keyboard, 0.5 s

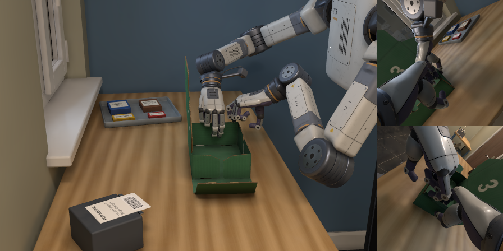R 82 535 1382, -2 100 -2, 4 -2 -100, 3, tips 16 36 122, 25 54 124, 6 55 123, -10 43 54, -22 42 51. L 159 510 1375, -24 97 7, 92 25 -29, 24, tips 17 -19 106, 16 -74 107, 7 -43 74, -10 -40 66, -21 -39 60. Base. Camera 579, 0 35 94, 100 0 0

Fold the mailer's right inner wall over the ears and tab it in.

R> x3 L> d1 f15 s2
